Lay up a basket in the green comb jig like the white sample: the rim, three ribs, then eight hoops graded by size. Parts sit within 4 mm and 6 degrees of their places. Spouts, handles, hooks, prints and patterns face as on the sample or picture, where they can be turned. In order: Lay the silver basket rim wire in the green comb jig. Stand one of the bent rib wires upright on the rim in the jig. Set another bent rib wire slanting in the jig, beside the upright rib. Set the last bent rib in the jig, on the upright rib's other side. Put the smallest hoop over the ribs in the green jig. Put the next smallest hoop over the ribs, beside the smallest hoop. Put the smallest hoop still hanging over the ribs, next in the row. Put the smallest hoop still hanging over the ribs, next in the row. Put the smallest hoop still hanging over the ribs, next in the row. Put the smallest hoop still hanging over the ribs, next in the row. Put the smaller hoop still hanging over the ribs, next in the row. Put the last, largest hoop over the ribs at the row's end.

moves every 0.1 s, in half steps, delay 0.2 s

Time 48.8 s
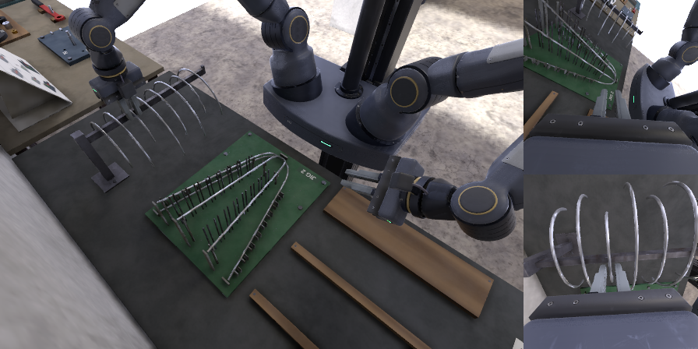C554 R407633399499600500566500575015e459541449 L537621339440551562542455579013e625550344

hold
R501496502
R503478500
R508456497
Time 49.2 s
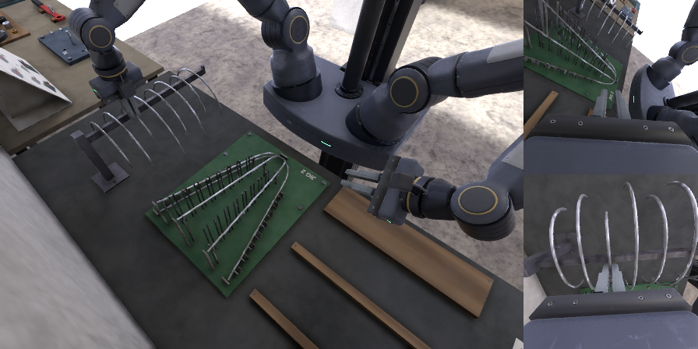C554 R407633399500600500566500575005e459541449 L537621339440551562542455579013e625550344

R520434484
R536420472
R557426463 L501498502
R576440461
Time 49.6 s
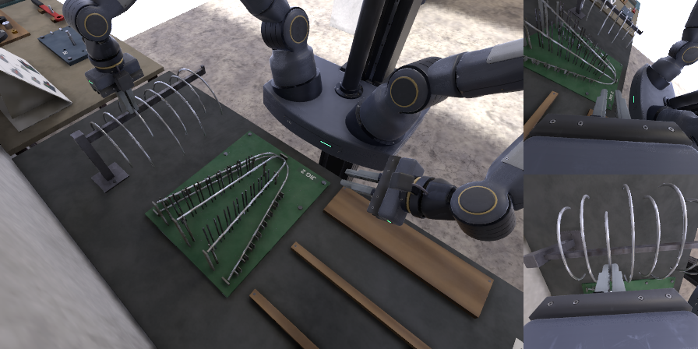C554 R409625398499600500566500575004e462538450 L537621339440551562542455579013e625550344

R593462460
R600482465
R603492470
R606496470
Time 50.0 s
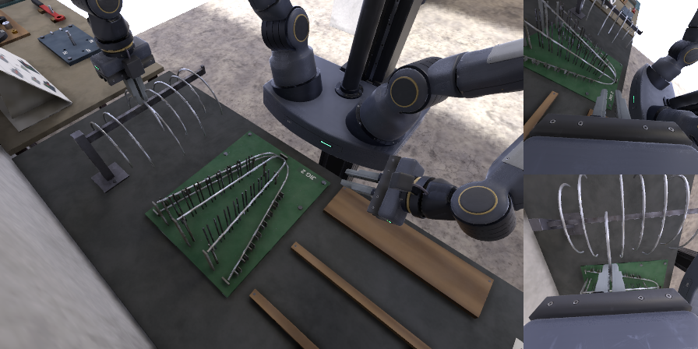C554 R424612389499600500566500575004e469533451 L537621339440551562542455579013e625550344

R605498471
R605500471
R605500471
R606498470
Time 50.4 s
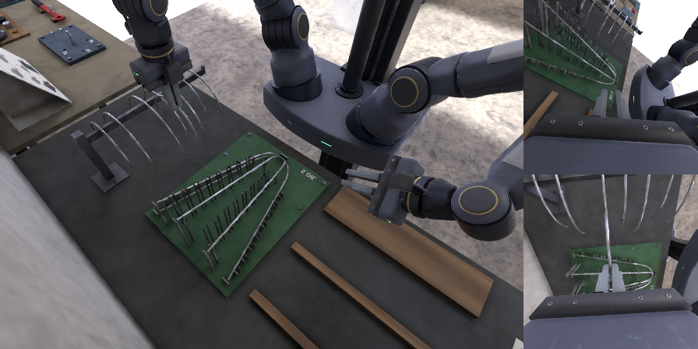C554 R447611382499600500566500575004e476530451 L537621339440551562542455579013e625550344

R605500471
R605504471e511500476
R600516472
R597532472
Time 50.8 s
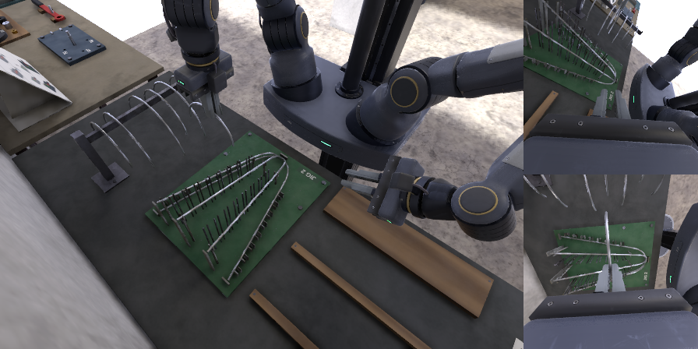C554 R469612375499600500566500575004e480528449 L537621339440551562542455579013e625550344

R580556478
R562580485
R535592493499502498500
R516596498
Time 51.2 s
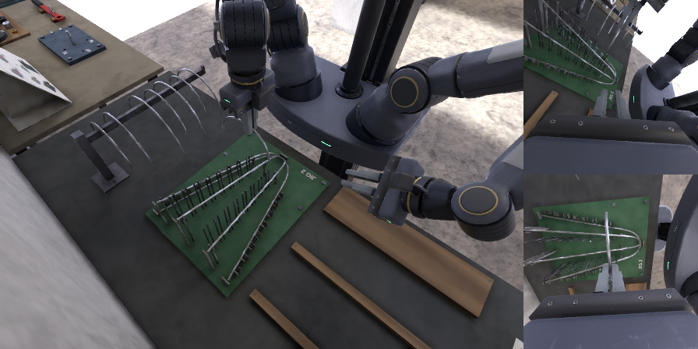C554 R489619369499600501566500575004e483529440 L538621339440551562542455579013e625550344

R504586502
R502572503
R500552503
R500530503
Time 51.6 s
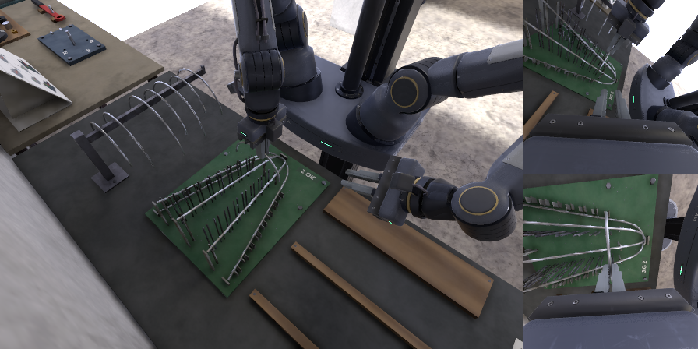C554 R494639367500600500567500575004e483533429 L537621339440551562542455579013e625550344

R500514503
hold
hold
hold
